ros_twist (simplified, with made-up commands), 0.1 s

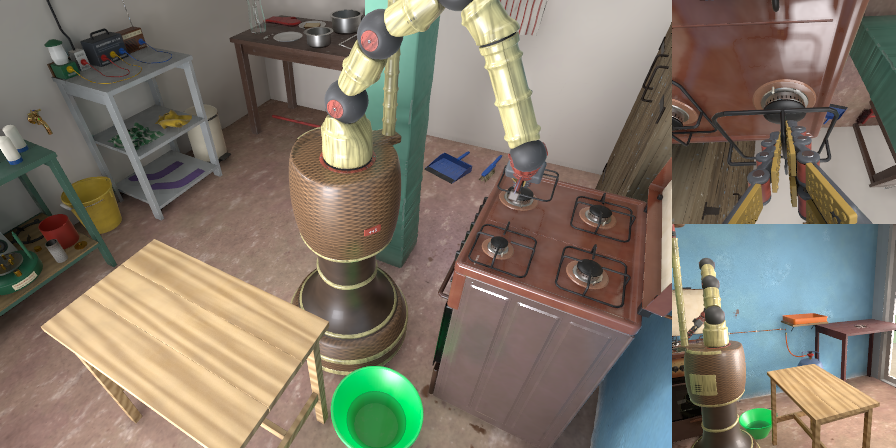R 373 424 909, -38 57 -73, -83 -56 0, 5. Base. Camera 1055 -500 1658, -69 30 -66, 44 90 -4

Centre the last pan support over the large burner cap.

twist: {linear: {x: 0.004, y: 0.006, z: -0.062}, angular: {x: 0.00, y: 0.00, z: 0.00}}
gripper: {position: 0.000}
cmd_vel: {linear: {x: 0.000, y: 0.000}, angular: {z: 0.00}}
